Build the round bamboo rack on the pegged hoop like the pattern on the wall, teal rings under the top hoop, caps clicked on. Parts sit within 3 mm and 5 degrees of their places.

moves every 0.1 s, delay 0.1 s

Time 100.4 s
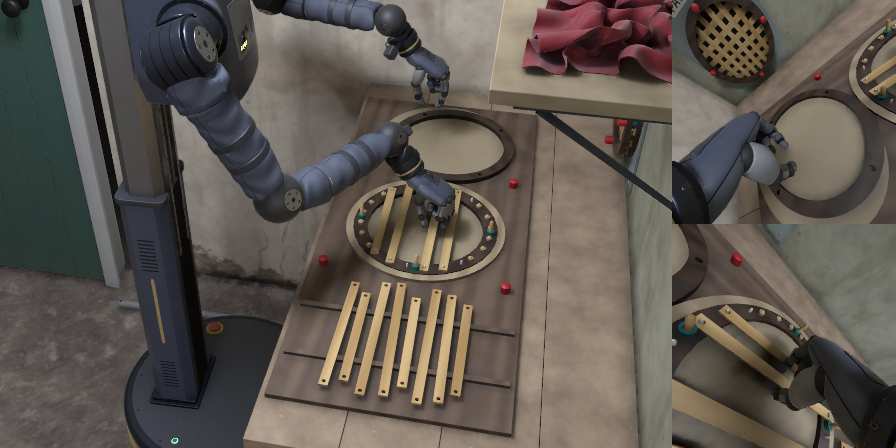C539 R554814628497599487598500480012t515528625i515566626m507545566r490541561l478539556e475761581 L556792715500600500402500520012t515472624i515434626m506456574r490460566l479461560e461742756

R501484489500499500500l501500502
R502481478i500499500m500498505r500499503
R503481466r500499503l500500502e499497471
R503483457r500499503l500500502e497496465
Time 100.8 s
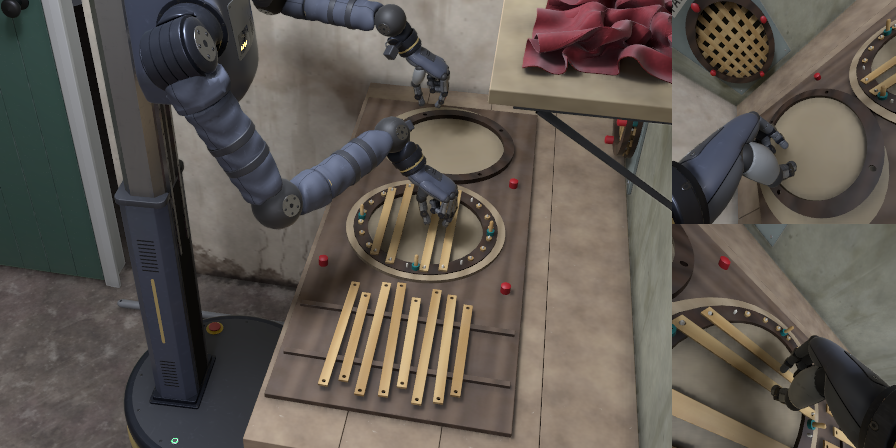C539 R555806619497599487598500481011t515528625i515566626m507543571r490540564l479539558e475760572 L556792715500600500402500520012t515472624i515434626m506456574r490460566l479461560e461742756

R504486451m500500502e494495463
R505489448m500500502e492493463
R505492447r500500501e491492463
R504496446m499501502e490491465
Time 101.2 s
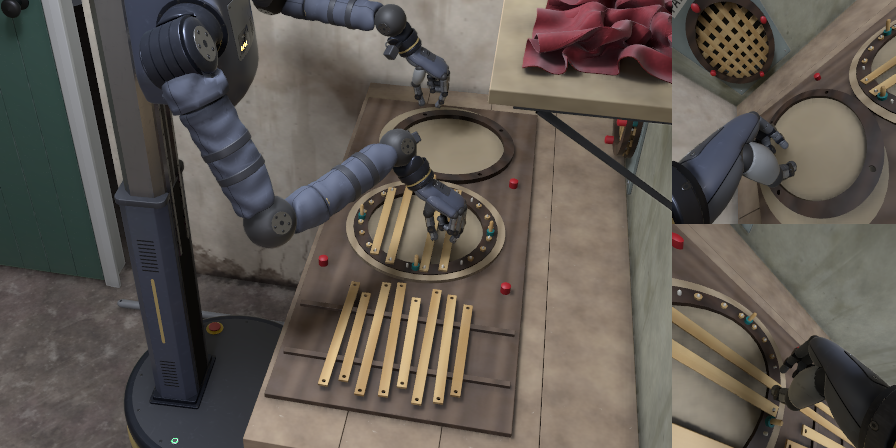C539 R557801597497599487598500481011t515528625i515565626m507543573r490540565l479539559e472758556 L556792715500600500402500520012t515472624i515434626m506456574r490460566l479461560e461742756

R504501446e488490467
R504504446e488489469
R504506446e489489471
R504506447e489488474
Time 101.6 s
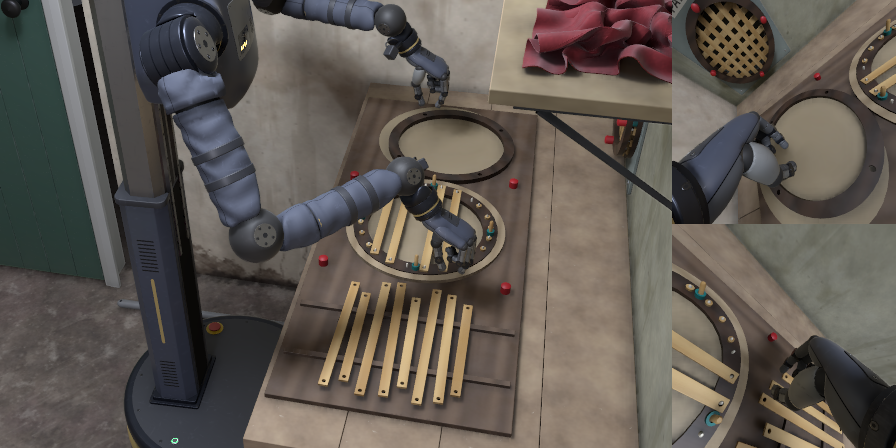C539 R559803574497599487598500481011t515528625i515565626m506544574r490540566l479539559e467753542 L556792715500600500402500520012t515472624i515434626m506456574r490460566l479461560e461743756

R504507446e490488476
R504507447e492488478
R504507449e494488481
R504507455
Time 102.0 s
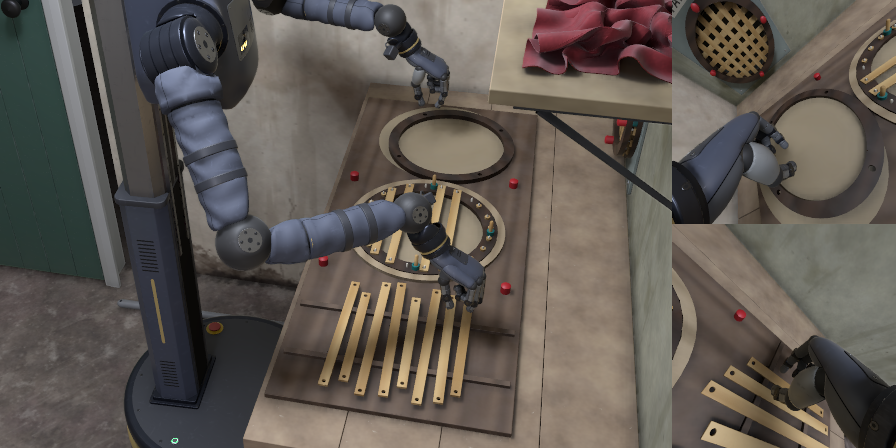C539 R561806550497599487598500481011t515528625i515565626m506544574r490540566l479539559e463748533 L556792715500600500402500520012t515472624i515434626m506456574r490460566l479461560e461743756

R503509465
R502509477
R501507489
R501504496
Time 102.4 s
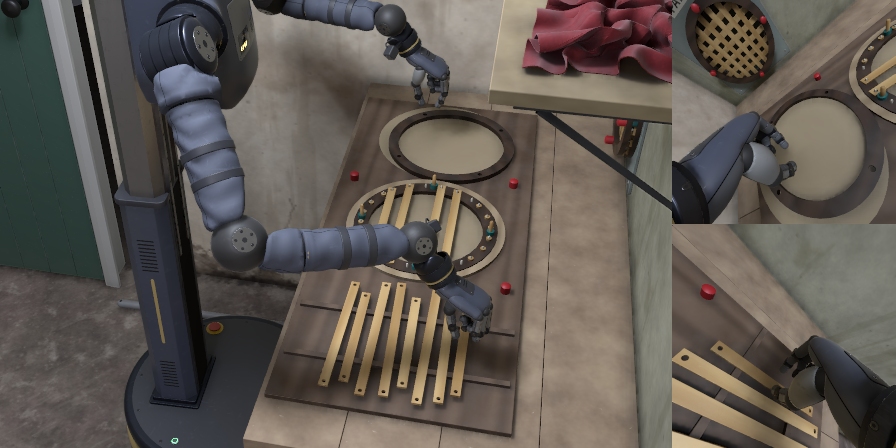C539 R562809539497599487598500481011t515528625i515565626m506544574r490540566l479539559e463746530 L556792715500600500402500520012t515472624i515434626m506456574r490460566l479461560e461743756

hold
hold
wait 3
R498503501
R497506501
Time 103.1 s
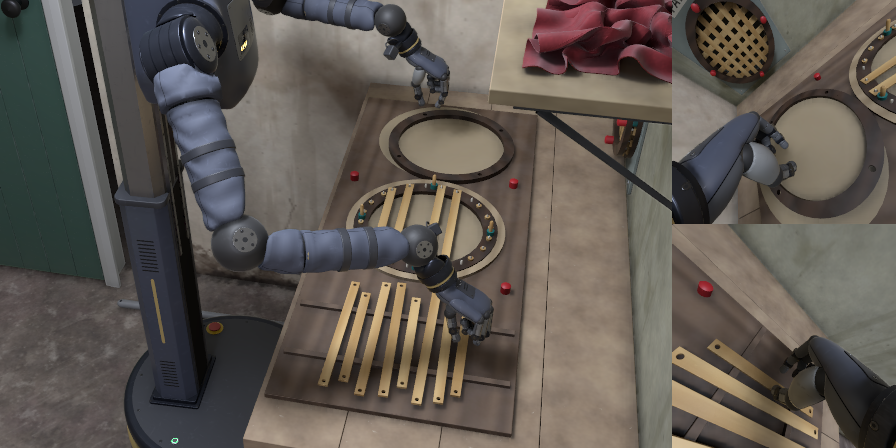C539 R562810539497599487598500481011t515528625i515565626m506544574r490540566l479539559e463746531 L556792715500600500402500520012t515472624i515434626m506456574r490460566l479461560e461743756

R498510500
R498512500
R498511501
R499507501
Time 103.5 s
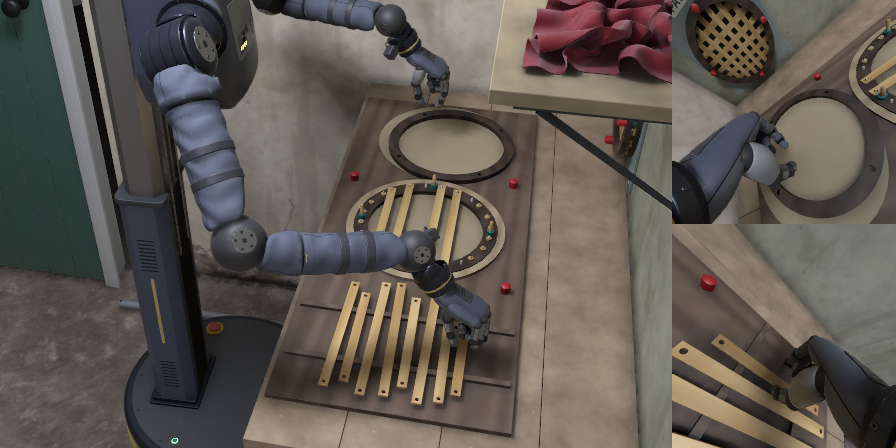C539 R561814539497599487598500481011t515528625i515565626m506544574r490540566l479539559e462747532 L556792715500600500402500520012t515472624i515434626m506456574r490460566l479461560e461743756

R500503500
hold
hold
Rt500505500i501494500
Ri501493500
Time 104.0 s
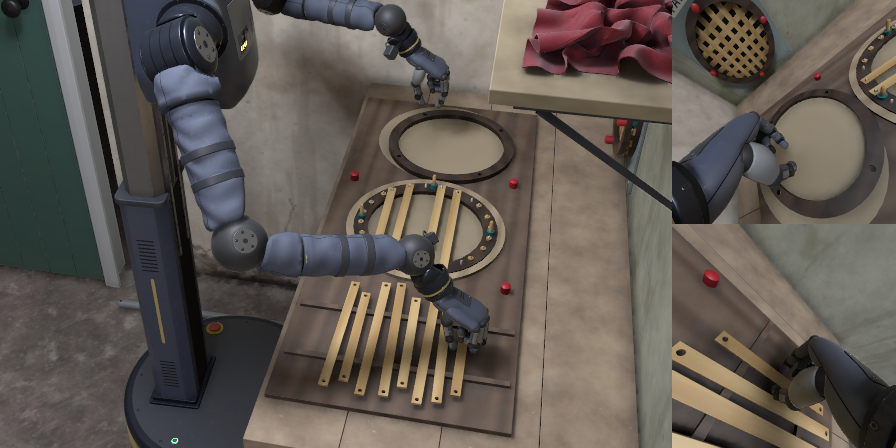C539 R561816540497599487598500481011t515528625i515565626m506544574r490540566l479539559e463748532 L556792715500600500402500520012t515472624i515434626m506456574r490460566l479461560e461743756

Rt500506500i501493500
Rt500502499i500497499
Rt500506498i501493497m500500499r500500499
Rt501510497i502489496m500500497r500500497l500500497
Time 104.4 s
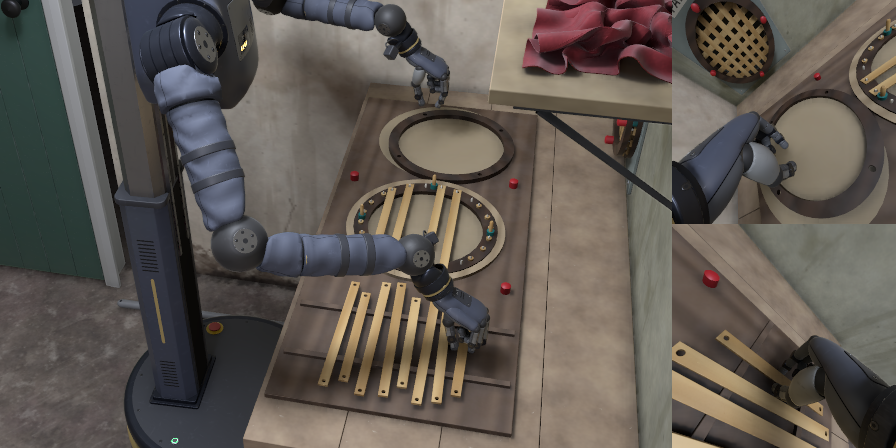C539 R561816540497599487598500481006t515531625i516561626m506544575r490540566l479539559e463748532 L556792715500600500402500520012t515472624i515434626m506456574r490460566l479461560e461743756

Rt501513496i502488496l501500497
Rm500500497r500500497
Rm500500497r500500497l501501498
R500497500m500500497l500500498
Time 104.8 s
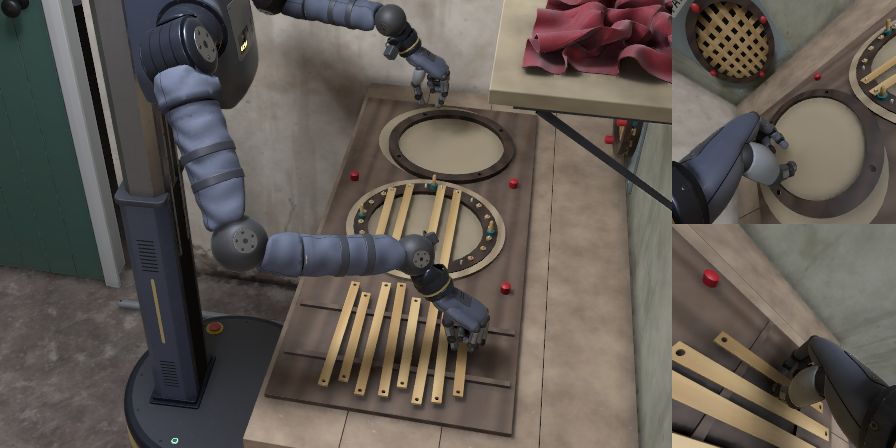C539 R561816540497599487598500481005t515532624i516560626m506544571r490540563l479539556e463748532 L556792715500600500402500520012t515472624i515434626m506456574r490460566l479461560e461743756

R500492500m500500497r500500497l500500498
R500484500m500500497r500500497l500500498
R500478501
R501476507m500500497r500501498l500501498
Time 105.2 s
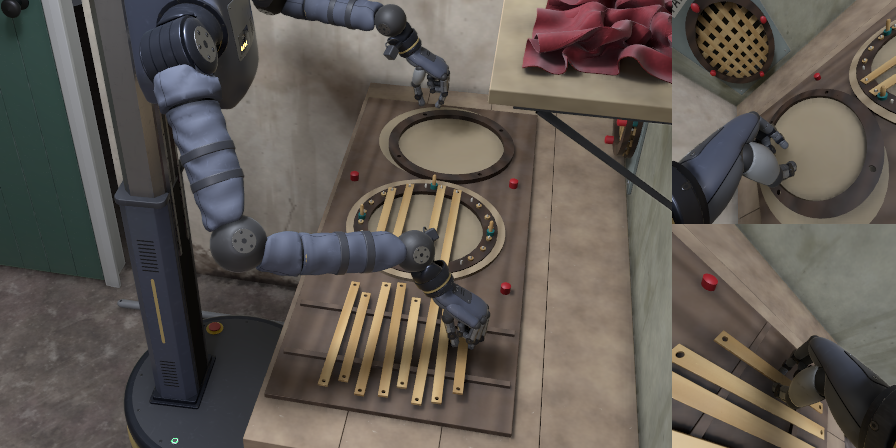C539 R561811540497599486598500481005t515532624i516560626m506544568r490540559l479540554e462746530 L556792715500600500402500520012t515472624i515434626m506456574r490460566l479461560e461743756

R502477515
R503483527m500500497r500501498l500501498
R505490538e511506512
R507496547m500501498r499501499l500501499e515509519
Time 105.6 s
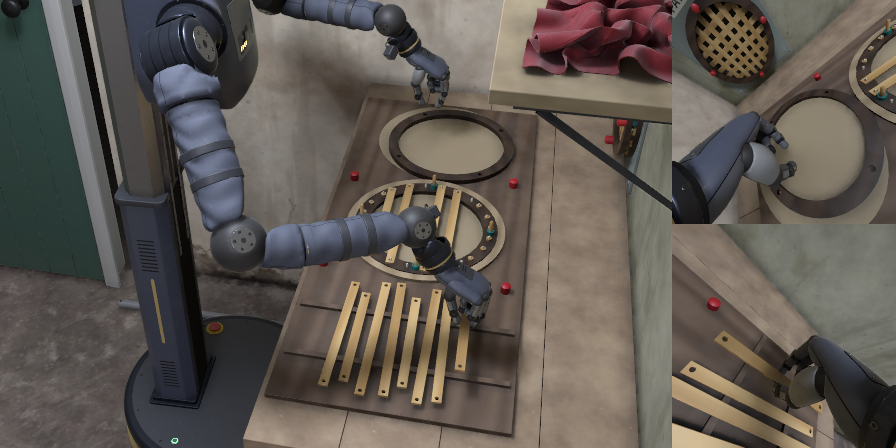C539 R562802548497599487598500481005t515532624i516560626m506544565r491541557l479541552e465747532 L556792714500600500402500520012t515472624i515434626m506456574r490460566l479461560e461743756

R507498552e517512525
R507500554e517512529
R507500554r500502499e518511532
R507500554e518510533
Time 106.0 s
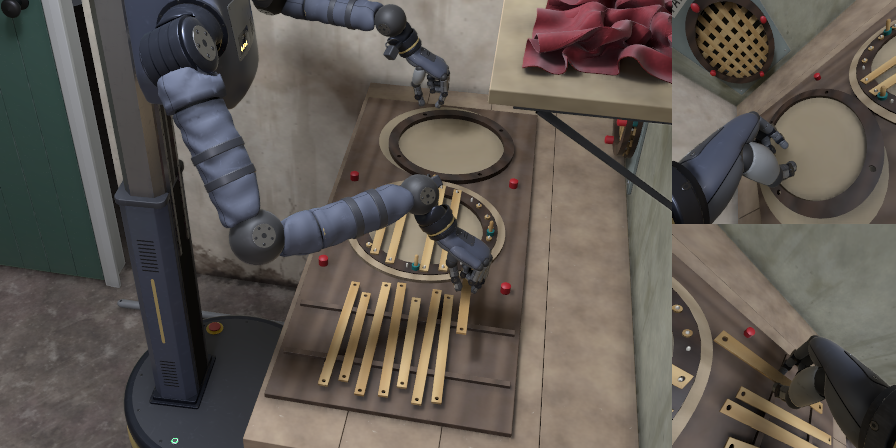C539 R565802571497599487598500480005t515532624i516560626m506545563r490541557l478542551e472752545 L556792715500600500402500520012t515472624i515434626m506456574r490460566l479461560e461742756

R507500554e518508534
R507500554e518506536
R507500554e518504537
R507500554e517502538
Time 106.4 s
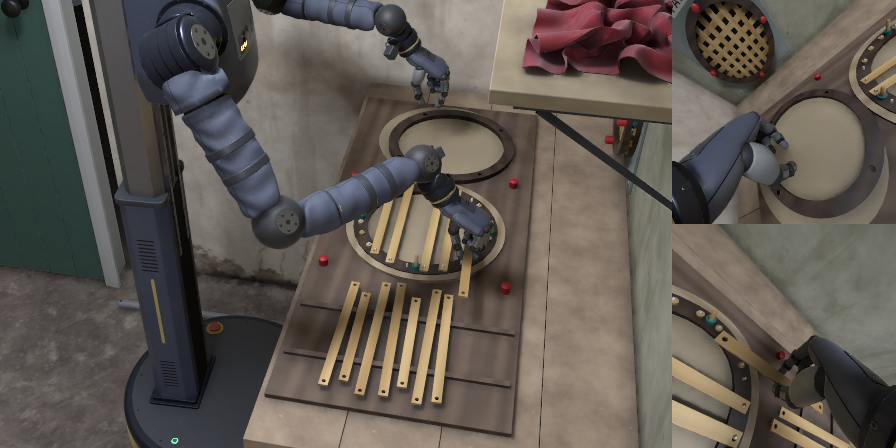C539 R568802595497599487598500481005t515532624i516560626m506545563r490543556l478542551e480755561 L556792715500600500402500520012t515472624i515434626m506456574r490460566l479461560e461743756

R507499553e517499539
R506502550
R505504544
R504509533
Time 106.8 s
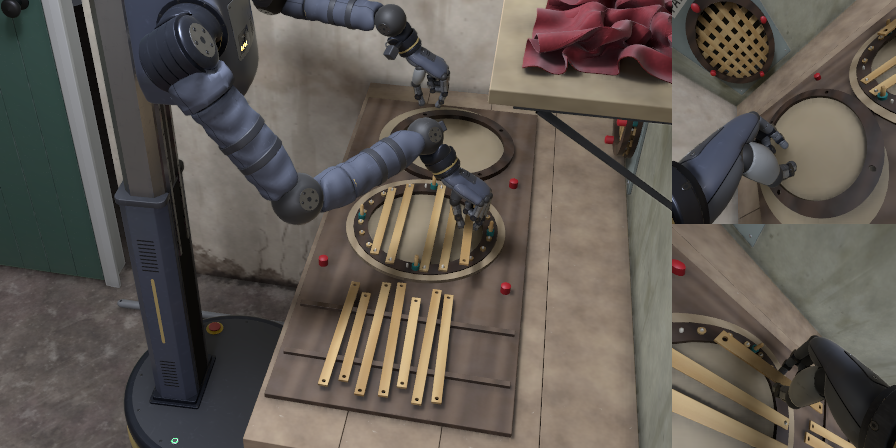C539 R570802617497599486598500481005t515532624i516560626m506545563r490543556l478542551e486754577 L556792715500600500402500520012t515472624i515434626m506456574r490460566l479461560e461742756

R503513522
R501516511e505497508
R500517503e506495499
R500513499e503497497
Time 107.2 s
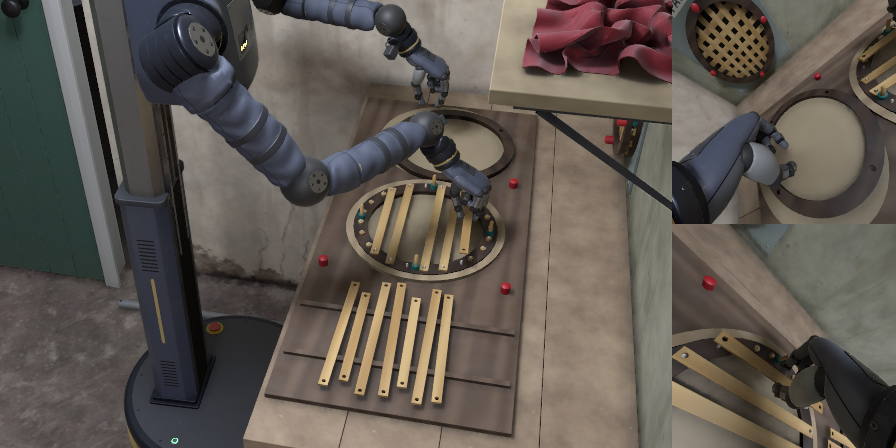C539 R571808626497599486598500481005t515532624i516560626m506545563r490543556l478542551e489752582 L556792715500600500402500520012t515472624i515434626m506456574r490460566l479461560e461742756

R500508499t502512497
R500503500
hold
R499500500
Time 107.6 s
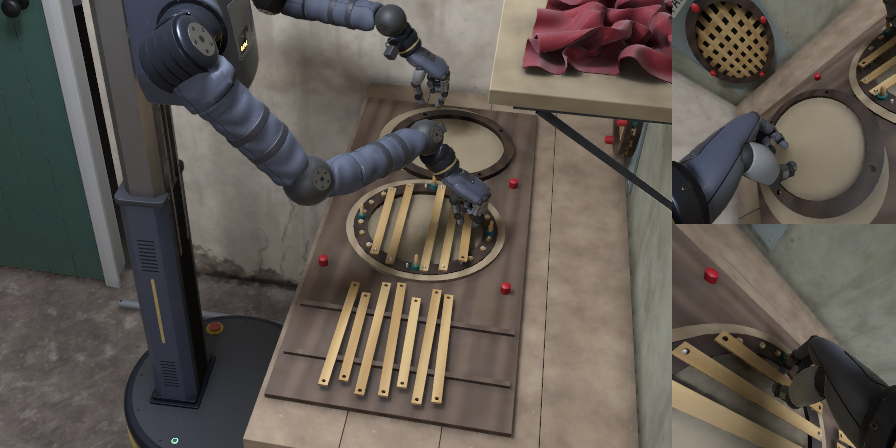C539 R571811625497599487598500481005t516532624i516560626m506545563r490543556l478542551e489752582 L556792715500600500402500520012t515472624i515434626m506456574r490460566l479461560e461742756

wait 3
Rl501499501
hold
hold
Rl501499501
hold
Rl501499501
hold
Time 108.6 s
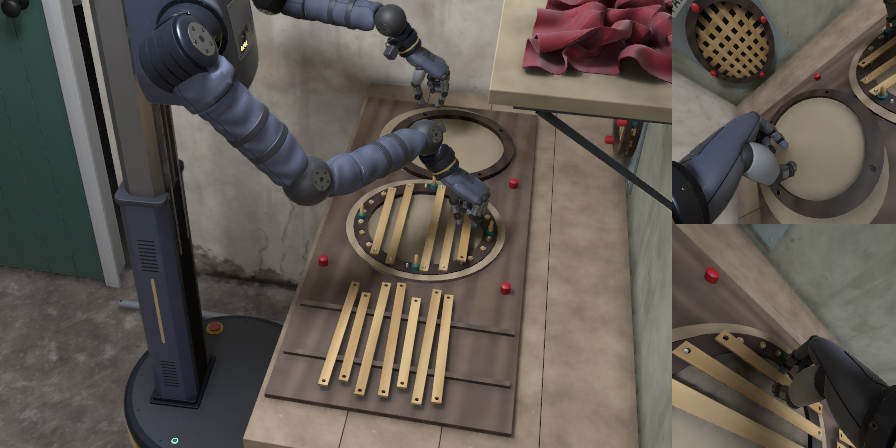C539 R571811625497599487598500481005t516532624i516560626m506545563r490543556l479540552e489752582 L556792715500600500402500520012t515472624i515434626m506456574r490460566l479461560e461742756

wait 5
R500501500
R501502500499501500500e504496499
R500504500e506495498
R501505499e504496498
R500506499e502499499
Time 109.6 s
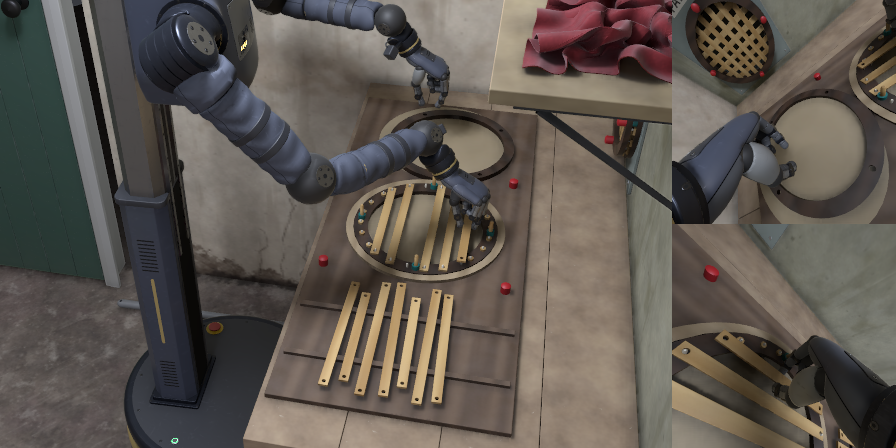C539 R571813625497599486598500480005t516532624i516560626m506545563r490543556l479540552e490751582 L556792715500600500402500520012t515472624i515434626m506456574r490460566l479461560e461742756

R500505500
R500504500
R500502500
hold
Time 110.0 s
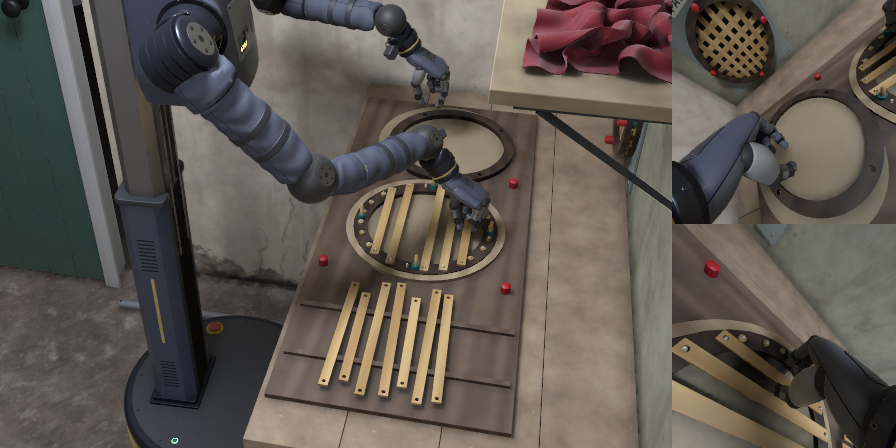C539 R572815625497599486598500480005t516532624i516560626m506545563r490543556l479540552e490751582 L556792715500600500402500520012t515472624i515434626m506456574r490460566l479461560e461743756

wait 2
Rt501506498i501494498l500500501
Rt501500500i500499500l500500501
Rt500498500i500501500l501500500
Rt500497500i500503500l501500500
Rt500497500i500504500
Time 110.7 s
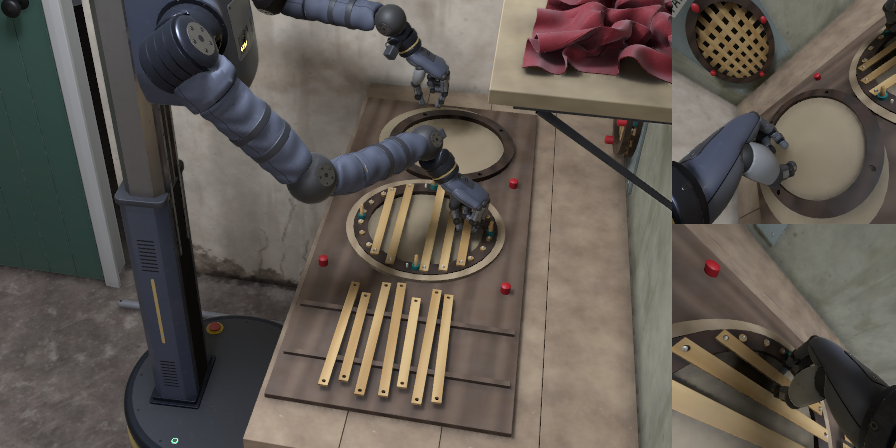C539 R571815625497599486598500480008t516530625i516561626m506545563r490543556l479540553e490751582 L556792715500600500402500520012t515472624i515434626m506456574r490460566l479461560e461743756

hold
Rt500499500m500500501r500499501l500500501
Rm500500502
R500498500r500499502l500500502
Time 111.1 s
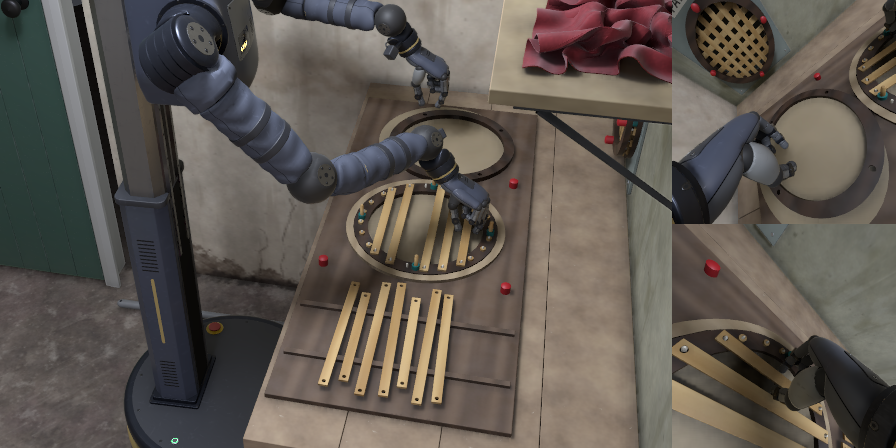C539 R571815625497599486598500480012t516528625i516565626m506545564r490543557l479540553e490751582 L556792715500600500402500520012t515472624i515434626m506456574r490460566l479461560e461743756

R500494500t499500500i499500500m500498504r500499504l501499502
R500487500m500500503l501499503
R499480500m500498505
R497475495m500498504r500498504l500500502
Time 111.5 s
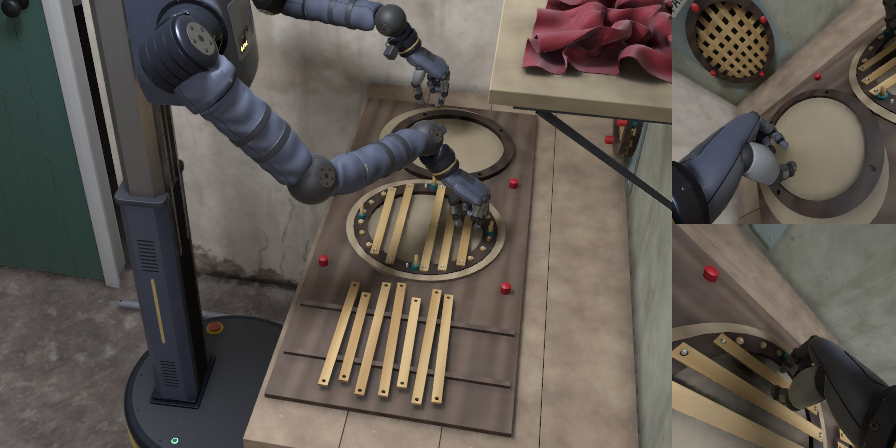C539 R571810625497599486598500480012t515528625i515565626m506544568r490541561l479539556e491751581 L556792715500600500402500520012t515472624i515434626m506456574r490460566l479461560e461743756

R493475489m500498504l500500502
R487480480m500500502
R479488469m500500502r500500502l500500502
R473495461m500501502e478505457
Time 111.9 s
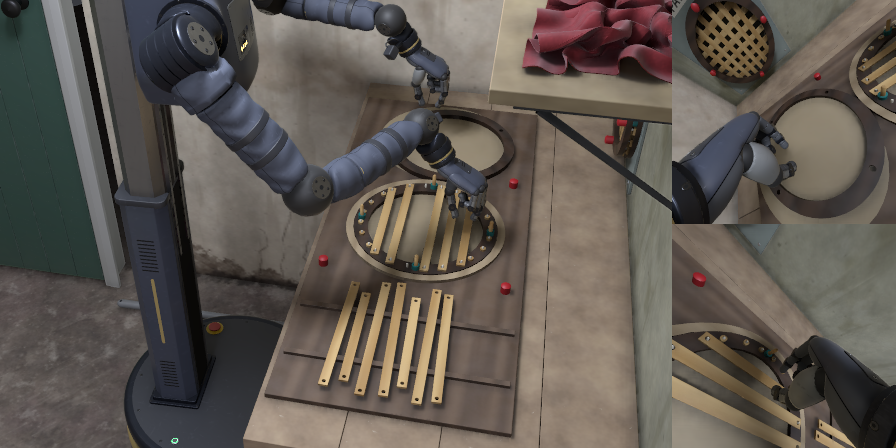C539 R566801617497599486598500480011t515528625i515565626m506542572r490539564l479538558e487752569 L556792715500600500402500520012t515472624i515434626m506456574r490460566l479461560e461743756

R470498456e474503453
R469500454r500501501e470502454
R469501454m500501501e468499455
R469500454m500501501
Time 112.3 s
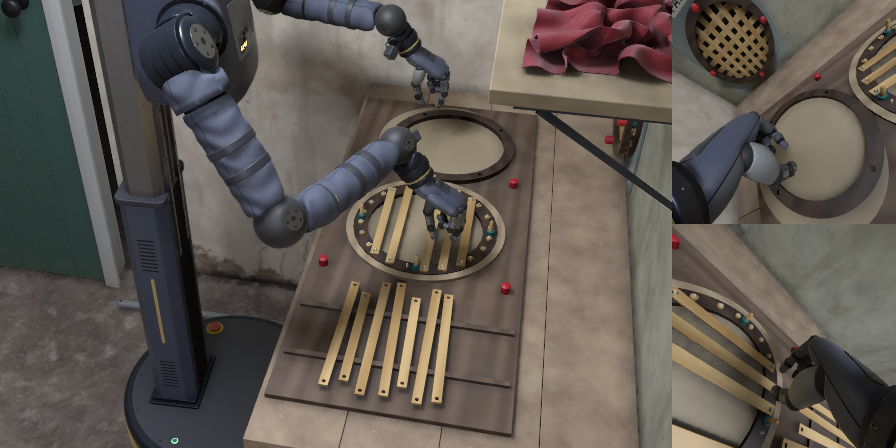C539 R553801597498599486598500480011t515528625i515565626m506543573r490540566l479539559e474753549 L556792714500600500402500520012t515472624i515434626m506456574r490460566l479461560e461742756

R469501454
R469503454
R469504454
R469506455e465479462
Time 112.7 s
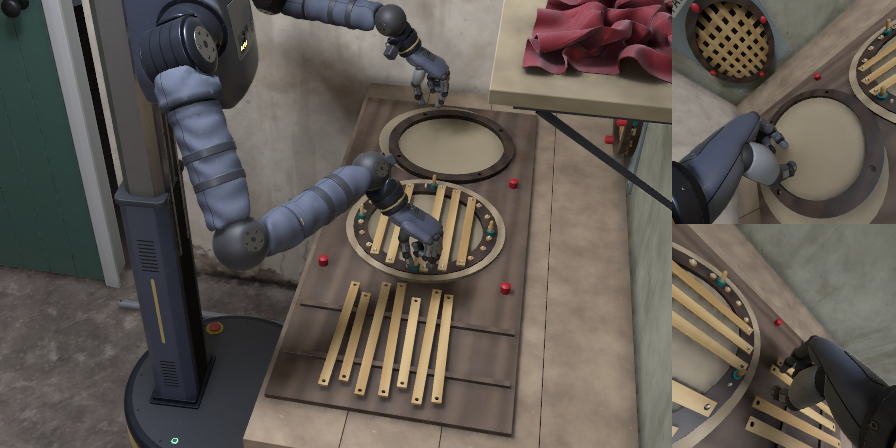C539 R540801577497599486598500480011t515528625i515565626m506544574r490540566l479539559e458748531 L556792715500600500402500520012t515472624i515434626m506456574r490460566l479461560e461742756

R470508455501499500500
R470509455
R470509456
R474510462
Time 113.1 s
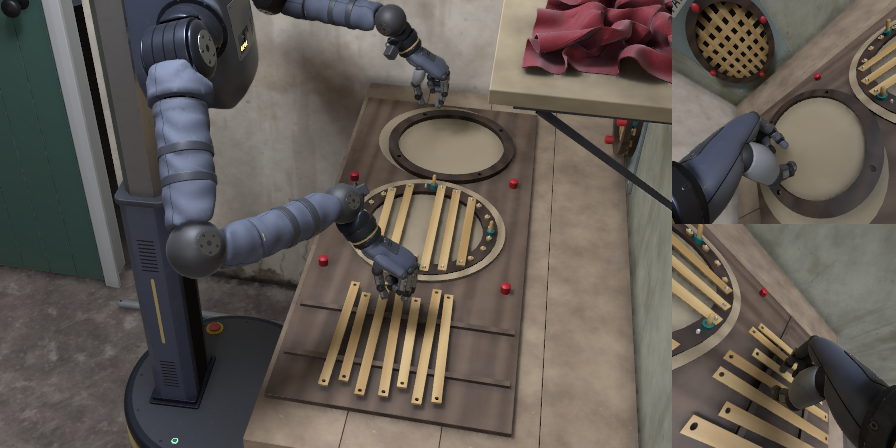C539 R526805557498599487598500481011t515528625i515565626m506544574r490540566l479539559e443737517 L556792715500600500402500520012t515472624i515434626m506456574r490460566l479461560e461742756

R480511471
R487510481
R494508490
R498505496
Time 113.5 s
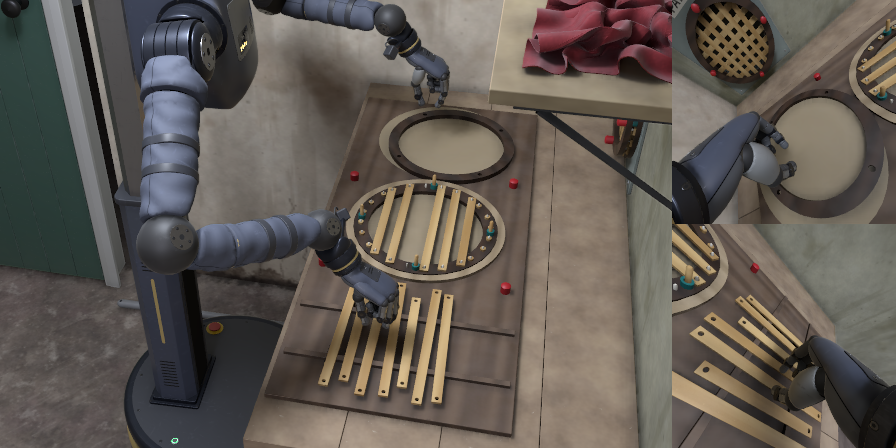C539 R520809548498599487598500481011t515528625i515565626m506544574r490540566l479539559e438731513 L556792715500600500402500520012t515472624i515434626m506456574r490460566l479461560e461742756

hold
hold
R500500500
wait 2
R500503500
R499506500
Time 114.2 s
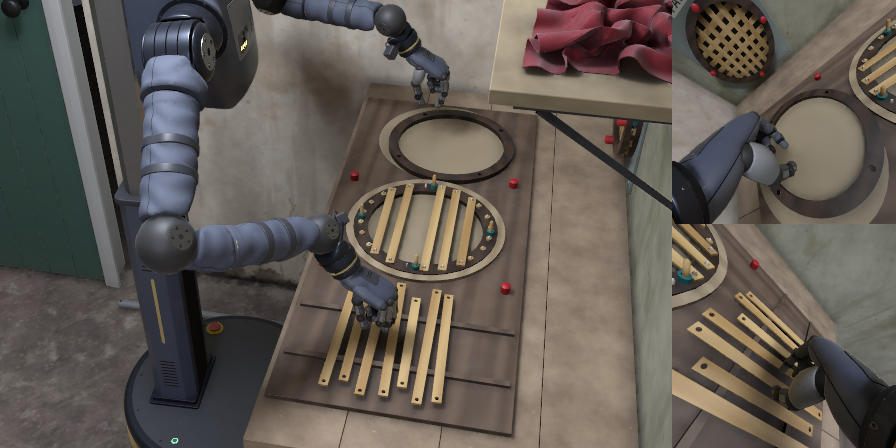C539 R520810547498599487598500481011t515528625i515565626m506544574r490540566l479539559e437731513 L556792715500600500402500520012t515472624i515434626m506456574r490460566l479461560e461742756

R499510500
R499512500
R499510500
R500507500
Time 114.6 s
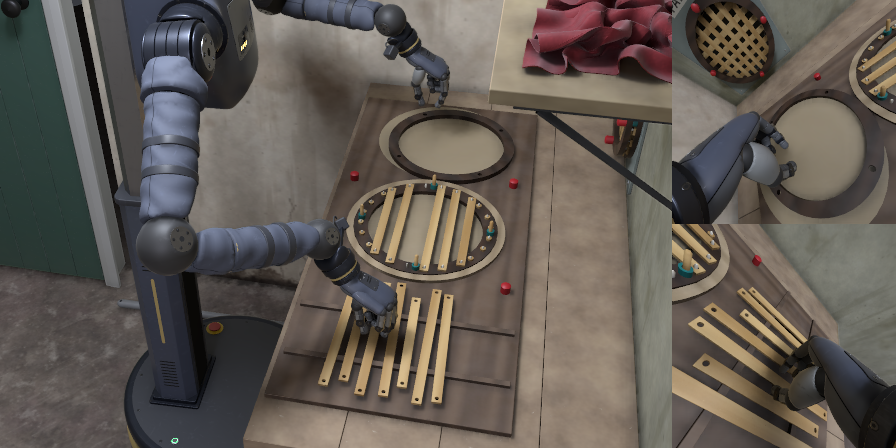C539 R520814547497599487598500481011t515528625i515565626m506544574r490540566l479539559e437734514 L556792715500600500402500520012t515472624i515434626m506456574r490460566l479461560e461742756

hold
hold
hold
Rt500506500i501493500
hold
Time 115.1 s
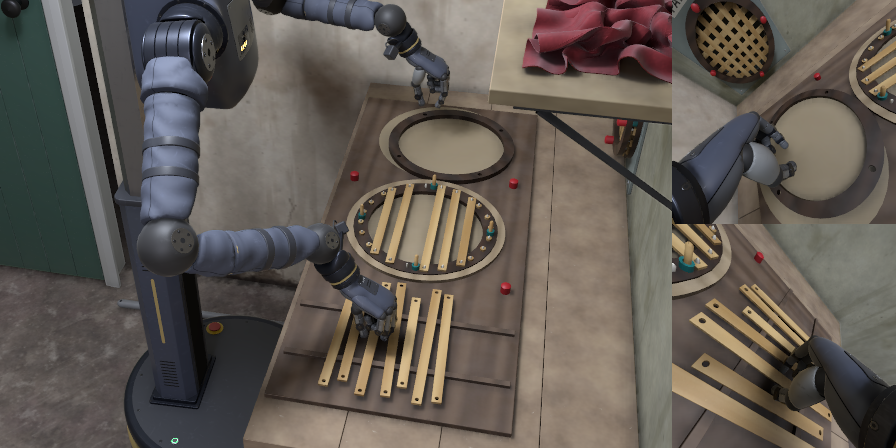C539 R520816547498599487598500481011t515528625i515565626m506544574r490540566l479539559e437734515 L556792715500600500402500520012t515472624i515434626m506456574r490460566l479461560e461742756

Ri501493500
Rt500502499i500496499
Rt501507498i501492497m500500499r500500499l500501499
Rt501511496i502488495m500500497r500500497l501501498
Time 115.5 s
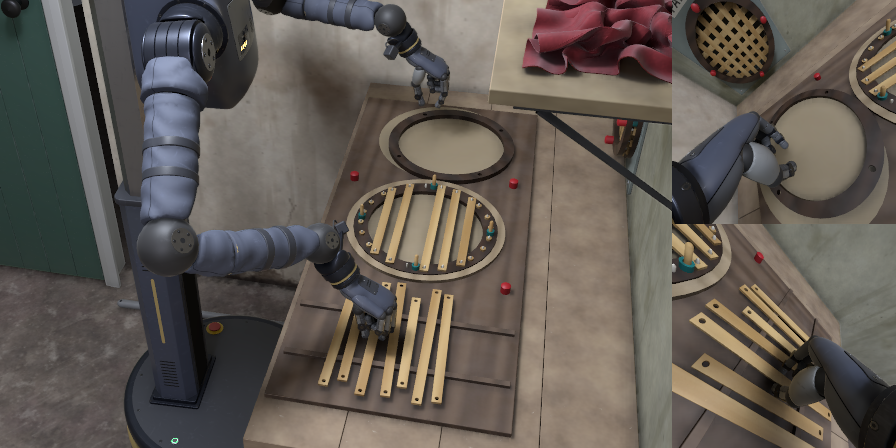C539 R520816547498599487598500481006t515531625i516560626m506544574r490540566l479539559e437734515 L556792715500600500402500520012t515472624i515434626m506456574r490460566l479461560e461742756

Rt501513496i502488496l501500497
Rm500500497r500500497l501500497
R500498500m500500497r500500497
R500495500m500500497l500500498
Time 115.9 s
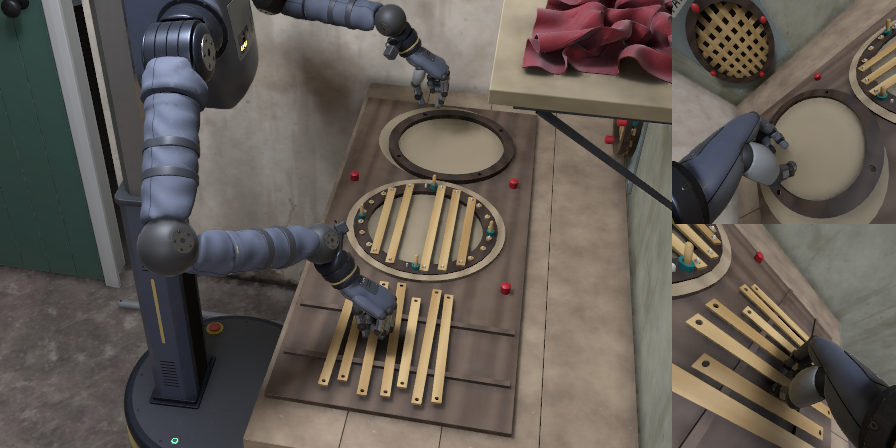C539 R520816547498599487598500481005t515532624i516560626m506544571r491540562l479539556e437734515 L556792715500600500402500520012t515472624i515434626m506456574r490460566l479461560e461742756

R500488500m500500497r499500497l500500498
R500481500e502488493
R501476503m500500497r500501497l500501498e504489493
R502476510e505495497
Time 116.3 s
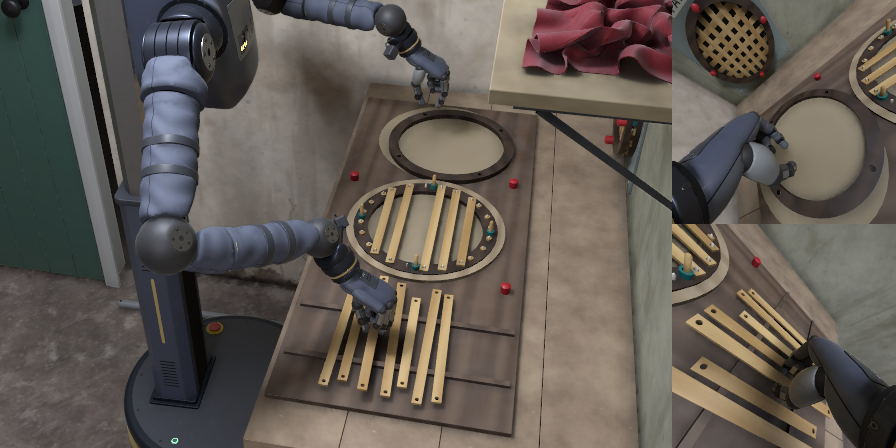C539 R520809547498599487598500481005t515532624i516560626m506544567r490540559l479539554e438730512 L556792715500600500402500520012t515472624i515434626m506456574r490460566l479461560e461743756

R506480520e509506504
R510487532m500500497r499501498l500501498e514518512
R513493542e520528521
R514497548e524533528
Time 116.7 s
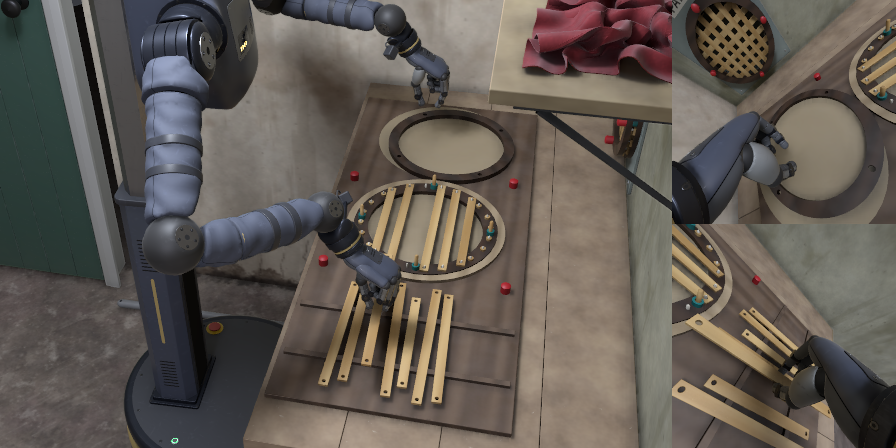C539 R523802558498599487598500481005t515532624i516560626m507544564r490542557l478541552e443737517 L556792714500600500402500520012t515472624i515434626m506456574r490460566l479461560e461743756

R515499551t502512497m500501499r500502499l500501499e527534533
R516500552e528532537
R516500552e529528539
R515501552e529524541
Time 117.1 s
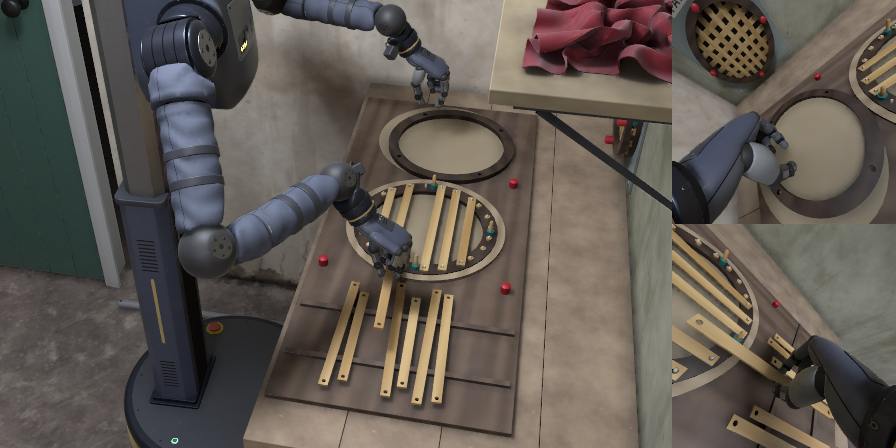C539 R530802581497599487598500481005t515532624i516560626m507545563r490543556l478542550e455750532 L556792715500600500402500520012t515472624i515434626m506456574r490460566l479461560e461743756

R515500552e528521543
R516499552e527517544
R516500552e527513545
R515500552e526510546
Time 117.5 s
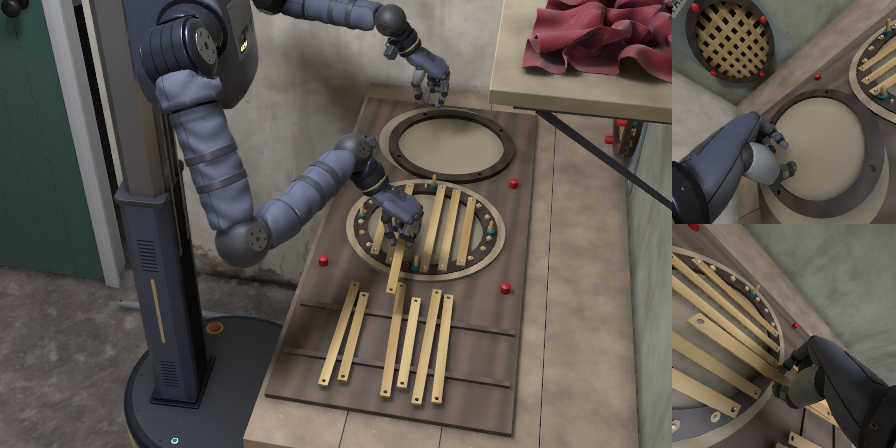C539 R536802603497599487598500481005t515532624i516560626m507545563r490543556l478542550e467758551 L556792715500600500402500520012t515472624i515434626m506456574r490460566l479461560e461743756

R514501550e523506545
R514502546e520503543
R511506538e514501536
R508511527e508501526
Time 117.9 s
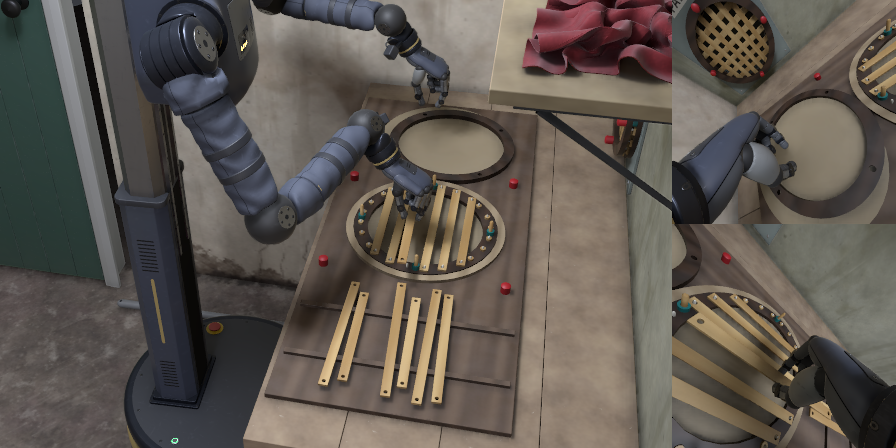C539 R542803625497599486598500481005t515532624i516560626m507545563r490543556l478542550e475760570 L556792715500600500402500520012t515472624i515434626m506456574r490460566l479461560e461742756

R504516515e503501516
R501518505e499502507
R500515500
R500510500
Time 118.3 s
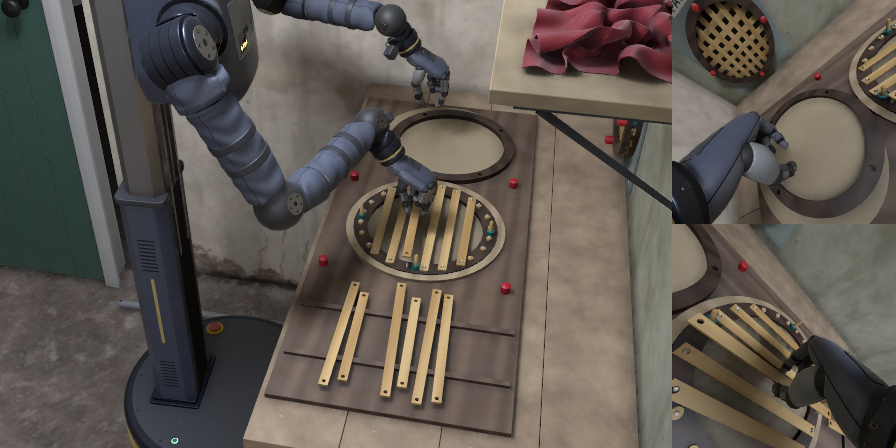C539 R544809630497599486598500481005t515532624i516560626m507545563r490543556l478542550e475760574 L556792715500600500402500520012t515472624i515434626m506456574r490460566l479461560e461743756

R500505500
R500502500
hold
R499500499500501500500
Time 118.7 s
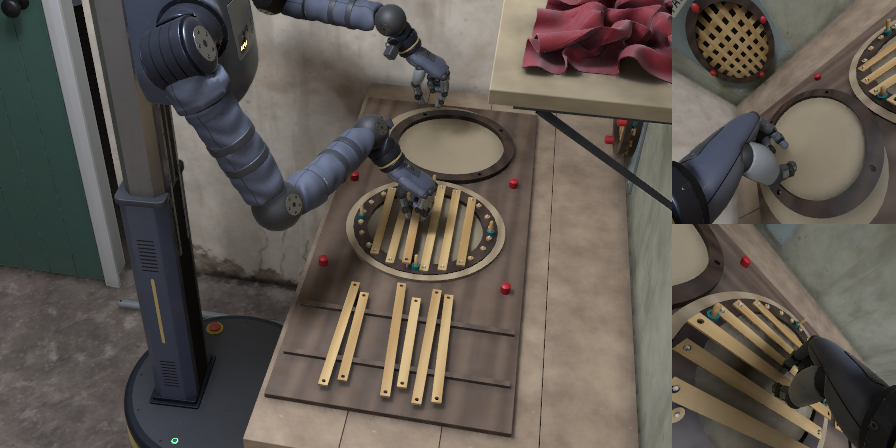C539 R544811631498599487598500481005t515532624i516560626m507545563r490543556l478542550e475761574 L556792715500600500402500520012t515472624i515434626m506456574r490460566l479461560e461742756

hold
R500500500500500500500
Rl501499502
hold
R500499500
Rl501499501
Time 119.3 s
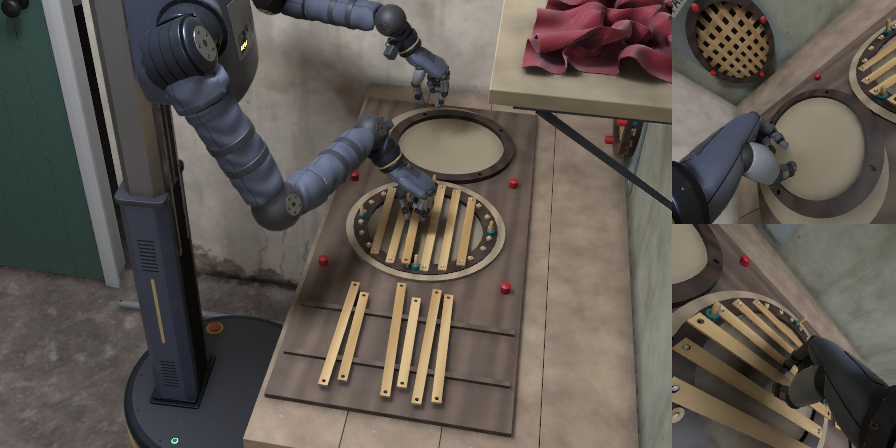C539 R544811630497599487598500480005t515532624i516560626m507545563r490544556l478541552e475761574 L556792715500600500402500520012t515472624i515434626m506456574r490460566l479461560e461742756

hold
R500500500
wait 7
R501500500
R502501500500501500500
R502502499
R502503499500501500500
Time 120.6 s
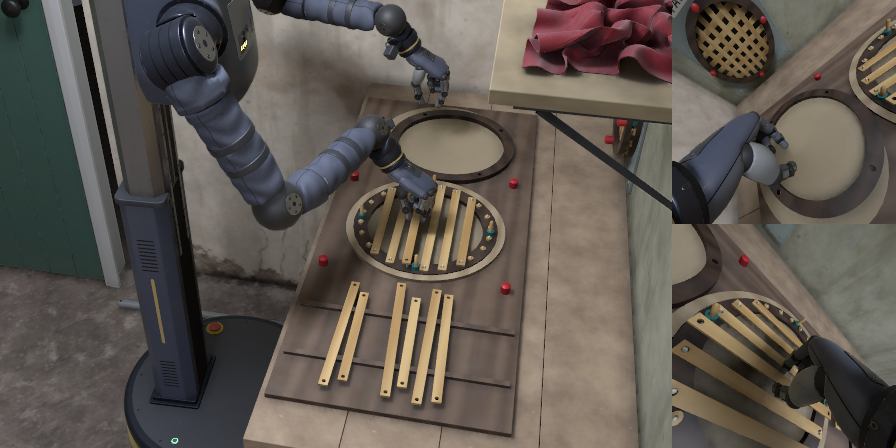C539 R544812630497599487598500479005t515532624i516560626m507545563r490544556l479540552e475761575 L556792715500600500402500520012t515472624i515434626m506456574r490460566l479461560e461742756

R501504499
R500505500
R500505500
R500504500
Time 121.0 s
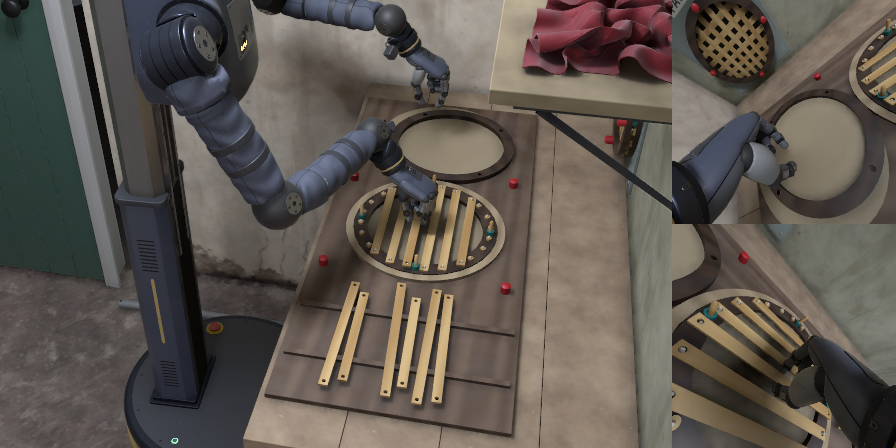C539 R545814630497599487598500479005t515532624i516560626m507545563r490544556l479540552e475761576 L556792715500600500402500520012t515472624i515434626m506456574r490460566l479461560e461742756

R500503500
R500503500
hold
hold
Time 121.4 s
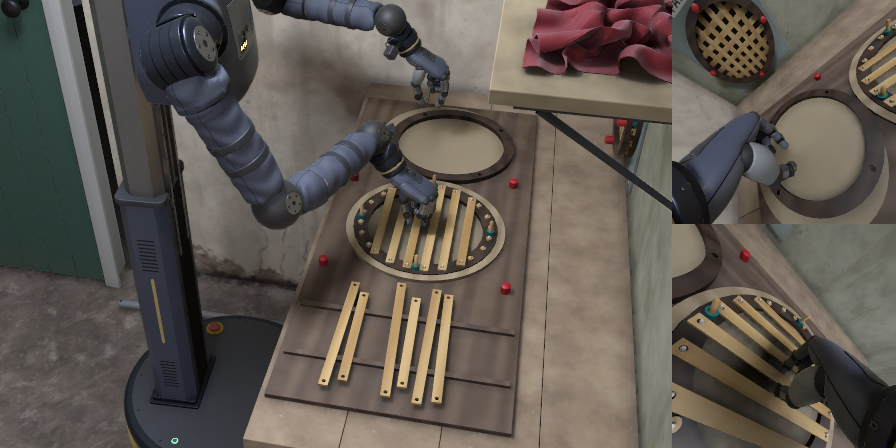C539 R545815630497599487598500479005t515532624i516560626m507545563r490544556l479540552e475761576 L556792715500600500402500520012t515472624i515434626m506456574r490460566l479461560e461742756

hold
Rt501506498i501494498l500499501
Rt500499500i500499500l500500501
Rt500498500i500502500l500501500
Rt500498500i500503500l500501500
Rt500497500i499504500
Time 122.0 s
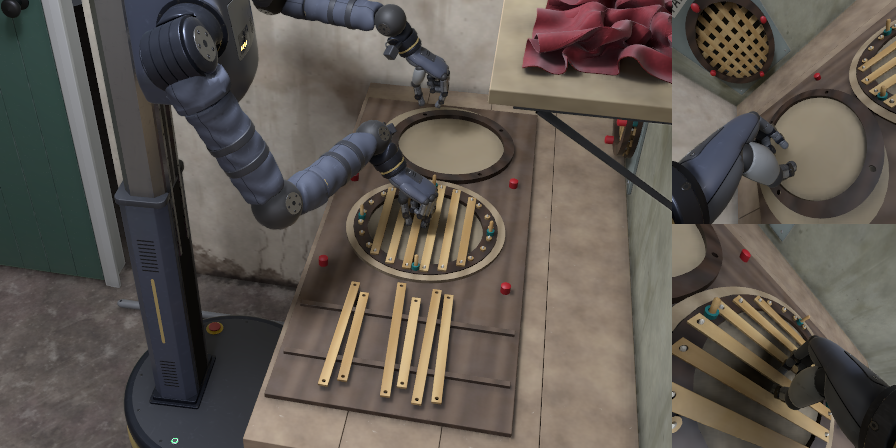C539 R545815630497599487598500479009t515530624i516562626m507545563r490544556l478541552e475761576 L556792715500600500402500520012t515472624i515434626m506456574r490460566l479461560e461742756

Rt500497500
hold
Ri500501500
Rt500498500
hold
